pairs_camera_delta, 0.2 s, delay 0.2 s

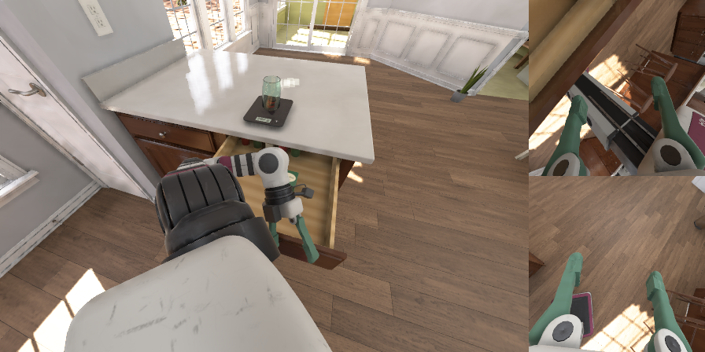R 358 269 -34, 68 43 60, 13 73 -67, 100. L 63 172 414, 22 97 9, 67 -9 -73, 100. Camera 1333, 0 -64 -77

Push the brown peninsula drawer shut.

R: position x=+0 y=+0 z=+0 rotation rx=+0.0 ry=+0.0 rz=-0.1 | L: position x=+10 y=+38 z=+18 rotation rx=+5.8 ry=+5.4 rz=-11.7
